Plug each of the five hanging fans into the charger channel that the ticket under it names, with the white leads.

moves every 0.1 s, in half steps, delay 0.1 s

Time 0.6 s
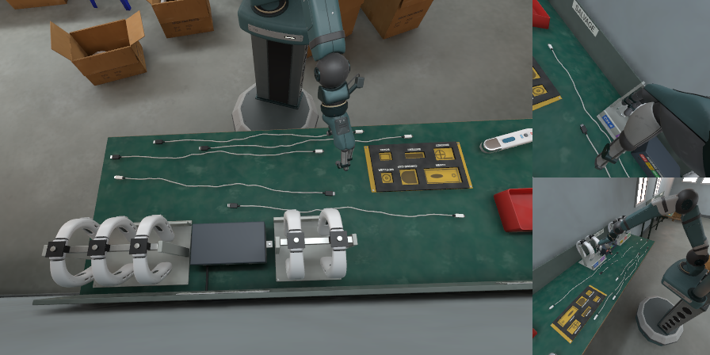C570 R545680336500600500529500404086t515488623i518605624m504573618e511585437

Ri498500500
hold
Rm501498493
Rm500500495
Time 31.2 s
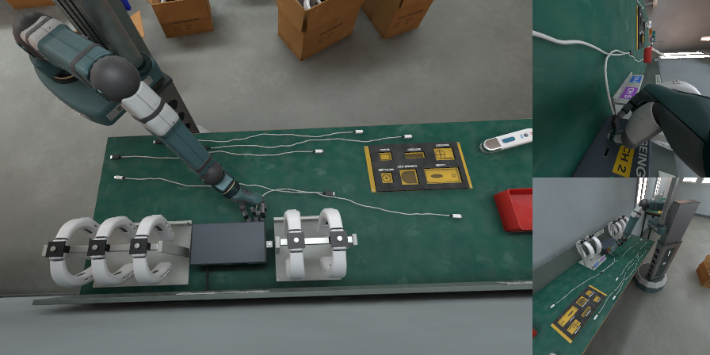C570 R483737298509573432599498511016t515525624i515569625m507543570e413621353

R494462533500496500500m500500502
R495460539500494500500t500499500i500501500
R496466554500492500500i500501500
R496470568500490500500
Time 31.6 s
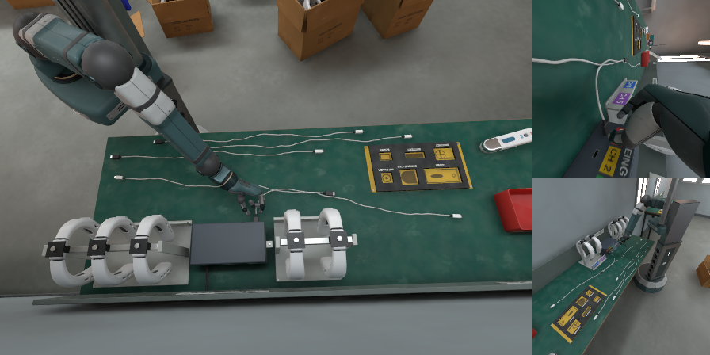C570 R482729305512573432599498515016t515525624i515569625m507543574e413610357

R488474575500490500500
R473478575500490500500
R444484557498494501500
R419490536498500501500
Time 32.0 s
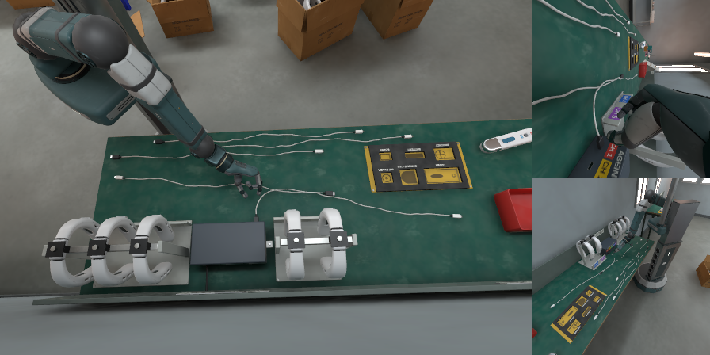C570 R478724321517572433598498522017t515525624i515569625m507543574e413601363

R404496515498504501500
R399498506497506503500
R400498502496508501500
R398498501496510501500
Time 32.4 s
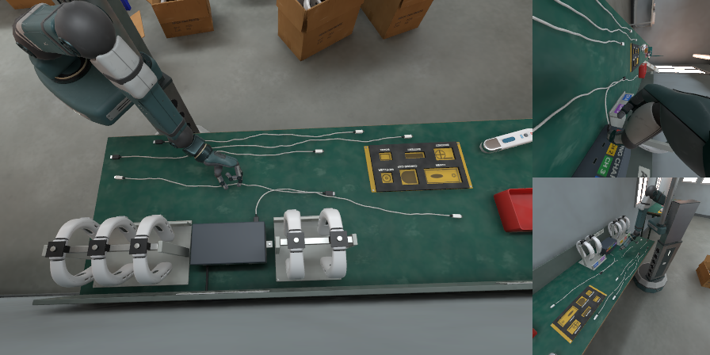C570 R458723325514571431598499519017t515525624i515569625m507543574e408596361

R398498501496510501500
R404498501496510501500
R439500498
hold
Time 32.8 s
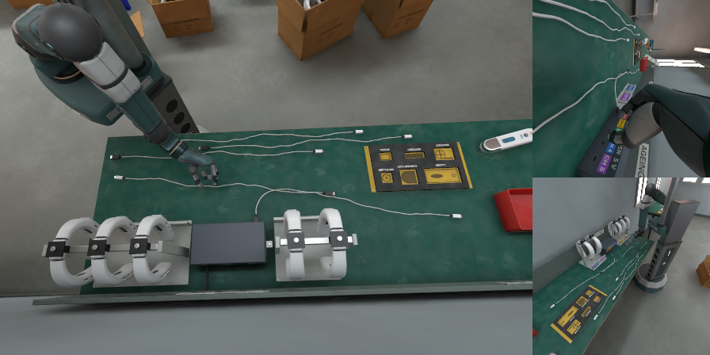C570 R438722325509569429599499512017t515525624i515569625m507543574e405595356

hold
R499500498
hold
hold
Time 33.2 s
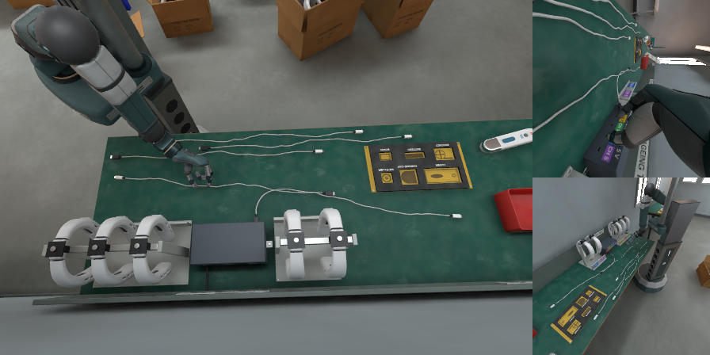C570 R437722325509569428599500512017t515525624i515569625m507543574e405595356

B499500498
B494500491
B487500480
R500500500500500500500 B480501470
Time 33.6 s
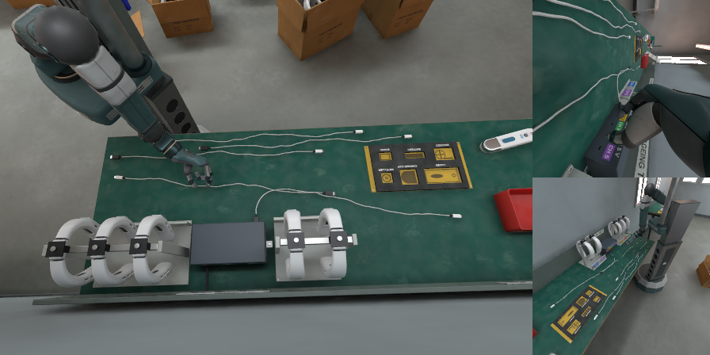C570 R436722325507569428600500509017t515525624i515569625m507543574e404595357

B474501460
B468501453
B462502444
B457502436
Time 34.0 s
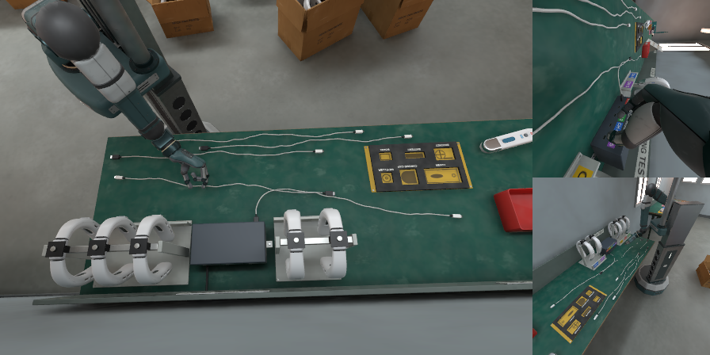C570 R431722324497569428600500495017t515525624i515569625m507543574e405595360

R498500501 B453503430
B450503425
B448504421
B446504419
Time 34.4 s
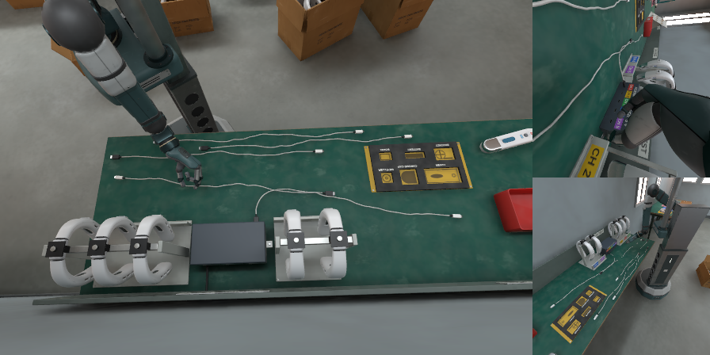C570 R424722325481569430596500473017t515525624i515569625m507543574e406595366

B446504418
B446504419
R497500499 B446504419
B448504423
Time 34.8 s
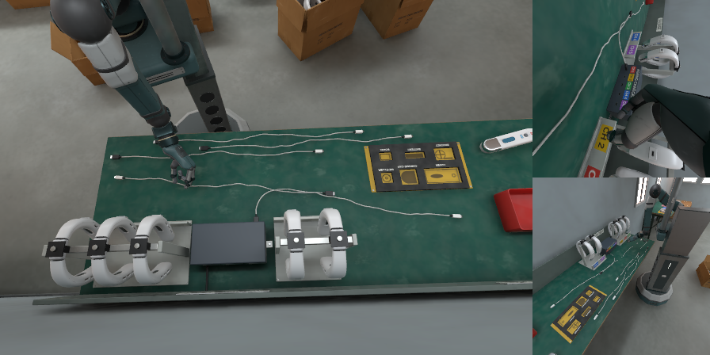C570 R417723327465569437587500451017t515525624i515569625m507543574e409595371

B451504427
R500500500502500499500 B456504433
B460503440
B464503448
